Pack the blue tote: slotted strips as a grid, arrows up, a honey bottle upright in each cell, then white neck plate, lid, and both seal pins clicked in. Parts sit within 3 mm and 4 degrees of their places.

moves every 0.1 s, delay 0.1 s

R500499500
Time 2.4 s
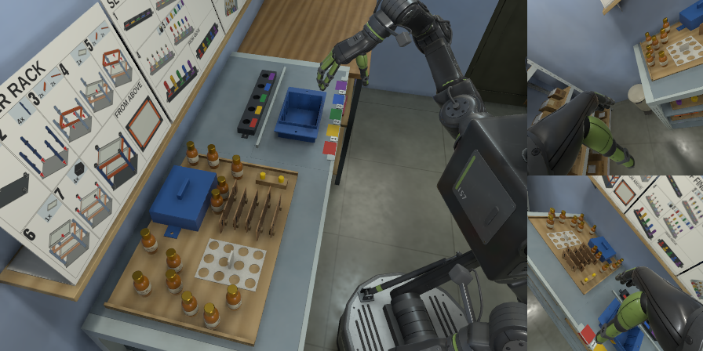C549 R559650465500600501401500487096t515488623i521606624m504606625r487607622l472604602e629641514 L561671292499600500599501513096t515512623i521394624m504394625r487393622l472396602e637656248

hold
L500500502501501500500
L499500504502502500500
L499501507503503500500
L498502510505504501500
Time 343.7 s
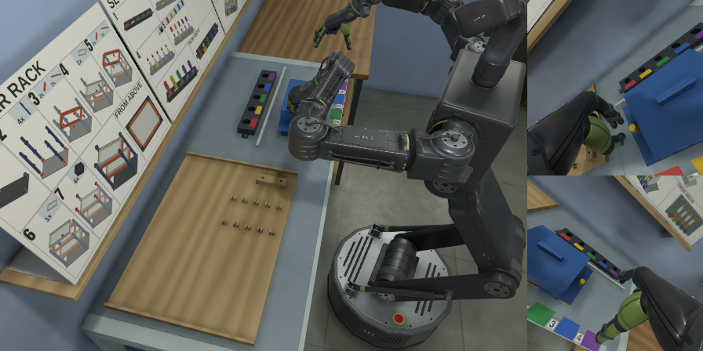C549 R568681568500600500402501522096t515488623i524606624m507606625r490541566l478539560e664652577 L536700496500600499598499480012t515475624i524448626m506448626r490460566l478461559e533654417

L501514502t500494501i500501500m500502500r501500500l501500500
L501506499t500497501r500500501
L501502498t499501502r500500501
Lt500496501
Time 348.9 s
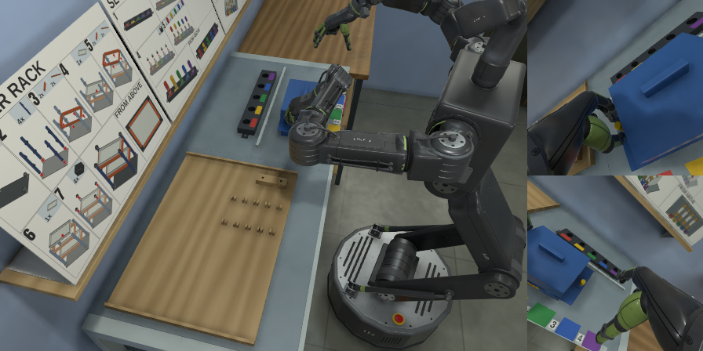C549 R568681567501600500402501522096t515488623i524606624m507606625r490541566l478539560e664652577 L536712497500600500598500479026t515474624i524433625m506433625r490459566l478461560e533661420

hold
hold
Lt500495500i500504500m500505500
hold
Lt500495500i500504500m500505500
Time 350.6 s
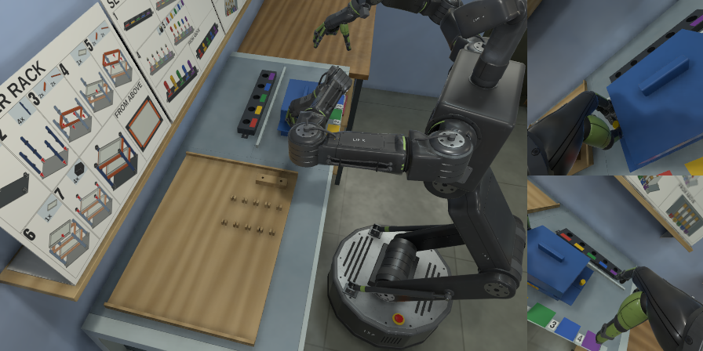C549 R568681568501600500402501522096t515488623i524606624m507606625r490541566l478539560e664652577 L536713497500600500598500479009t516464623i523440625m506439625r490459559l479460554e533662420

Lt501482493i499509497m500512495
Lt500495499i500502500m499503499r500500501l500500501
Lt500501500i500498501m499499500
Lt500503500i500496500m499497500
Lt500504500i500495500m500495500
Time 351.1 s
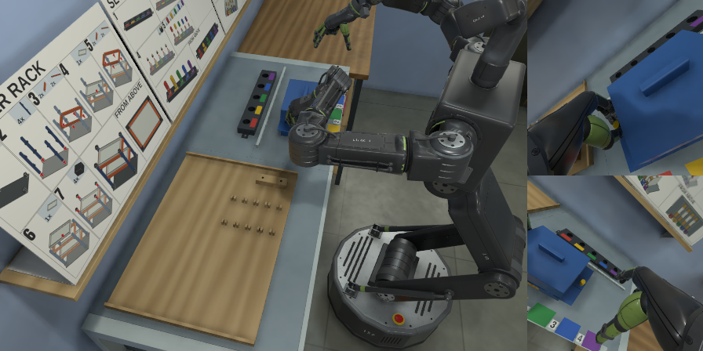C549 R568681567500600500402501522096t515488623i524606624m507606625r490541566l478539560e664652577 L536712498500600500598500479012t516466624i523439625m506437626r490459559l478459554e533662420

Li500497500
Lt500504500i500498500m500498500r500500502l500501501
Lt500504500i500498500r500500504l501502503
L501497498l501501504
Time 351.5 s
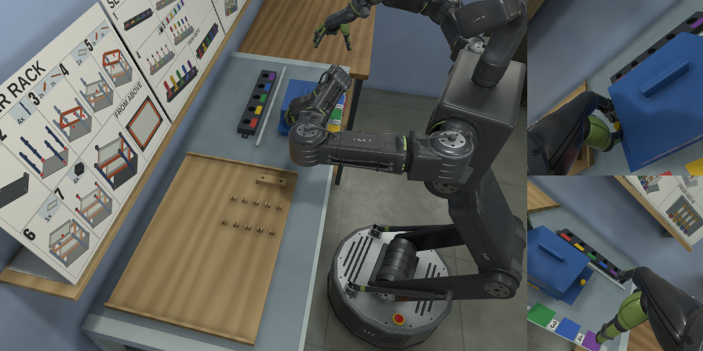C549 R568681567500600500402501522096t515488623i524606624m507606625r490541566l478539560e664652577 L536712498500600500598500479020t516469624i523435625m506433626r490459559l478459554e533662420

L501487498t499503501m501499500r500500504l501501504
L500475498t499509501i500492501m501492500l500500502
L500467499t500520501i500480501m501481500l500500502
L502462497t500530500i500470500m500470500r500500502l500500501e499478501
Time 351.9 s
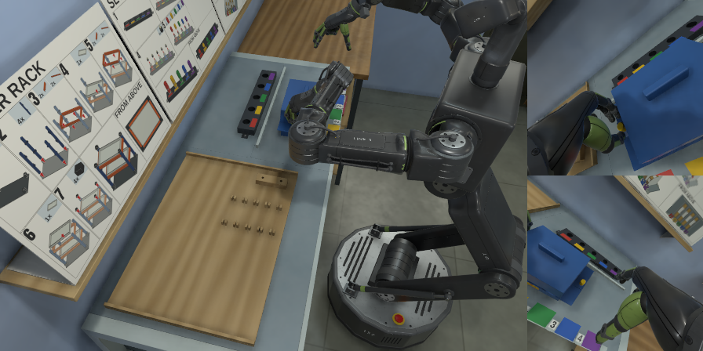C549 R568681567501600500402501522096t515488623i524606624m507606625r490541566l478539560e664652577 L536707497500600500598500480027t515474624i524432625m506431625r491460564l479461559e533659420

L507458489t500532499i500468499m500468500e500466497
L513458480i500479498e500453487
L520463472t500511498e503449482
L523469468e506451479
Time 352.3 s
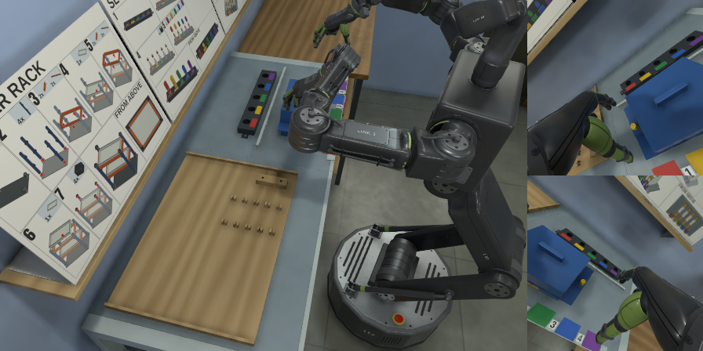C549 R568682568501600500402501522096t515488623i524606624m507606625r490541566l478539560e664652577 L539690494500600500598500480096t515509624i524396625m507396626r491460566l479461560e533645417

L520478471e506464481
L514484479e504479487
L507492489
hold
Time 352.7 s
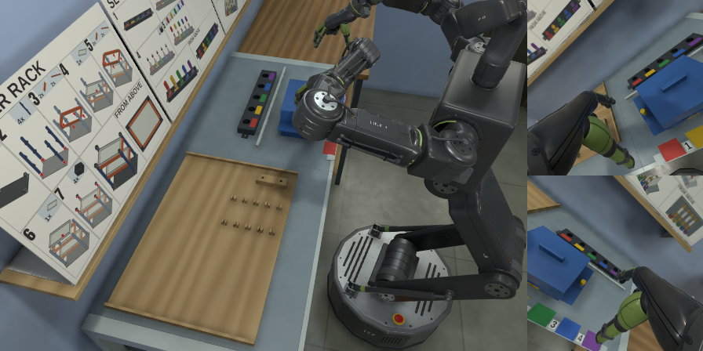C549 R568681567500600500402500522096t515488623i524606624m507606625r490541566l478539560e664652577 L547680482500600501598500480096t515512623i524394624m507394626r491460566l479461560e535630409

hold
hold
hold
hold
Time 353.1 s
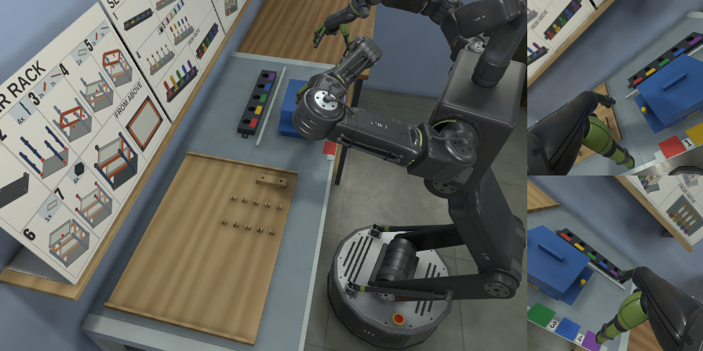C549 R568681567501600500402501522096t515488623i524606624m507606625r490541566l478539560e664652577 L547680482500600500598500480096t515512623i524394624m507394626r491460566l479461560e535629409

hold
hold
hold
hold
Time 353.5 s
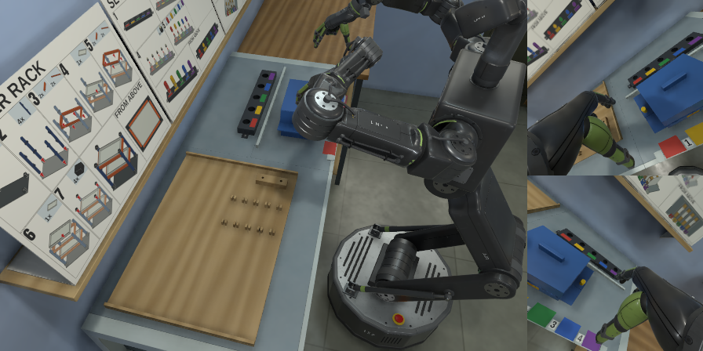C549 R568681567500600500402501522096t515488623i524606624m507606625r490541566l478539560e664652577 L548680482500600500598500480096t515512623i524394624m507394626r491460566l479461560e535629409

hold
hold
hold
hold
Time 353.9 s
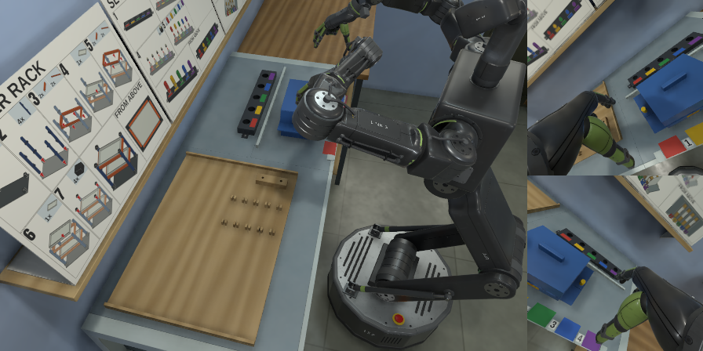C549 R568681567501600500402501522096t515488623i524606624m507606625r490541566l478539560e664652577 L548680482500600500598500480096t515512623i524394624m507394626r491460566l479461560e535629409

done
